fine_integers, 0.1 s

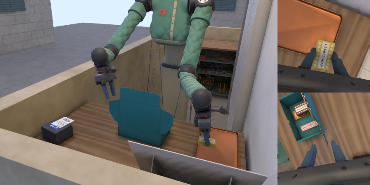R 929 39 234, 1 31 -95, 100 -5 0, 40. L 875 548 111, -6 25 -97, 97 24 0, 44. Base. Camera 1795 709 709, -80 -46 -39, -51 86 2
92888,3878,23400,-21096,-20022,-3283,4013,87468,54825,11060,-18109,-23059,-2321,4400,0,0,0

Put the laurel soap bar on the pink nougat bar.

92867,3859,23409,-21087,-20014,-3312,4013,85260,51914,11127,-20570,-20998,-2667,3288,3,0,0
